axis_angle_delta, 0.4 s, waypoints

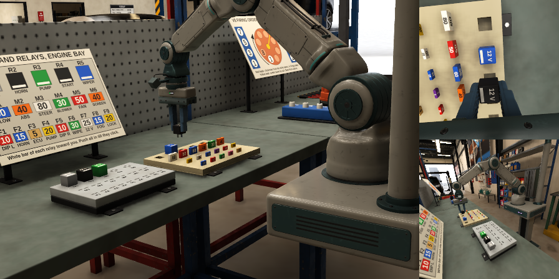R 664 -105 946, -1 -1 -100, 100 -2 -1, 27. Base. Camera -342 1062 1247, 59 -78 -22, -80 -60 -4

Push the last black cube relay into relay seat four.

position: -1.8 15.5 1.8; rotation: 0.25 0.97 0.05 0.2; gripper: 1.7
base: 0.0 0.0 0.0
